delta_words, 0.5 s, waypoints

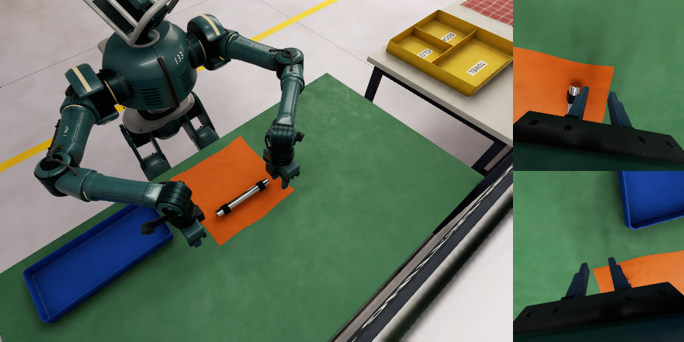R -189 801 338, 0 100 0, -61 0 80, 36. L 56 826 532, 1 100 0, 61 0 -79, 36. Base. Camera 1755, -2 82 57, 100 2 0

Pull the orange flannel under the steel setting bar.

R right 45 down 25 away 14 tipaway 0 open 1 L right 51 down 5 away 8 tipaway 0 B499500500
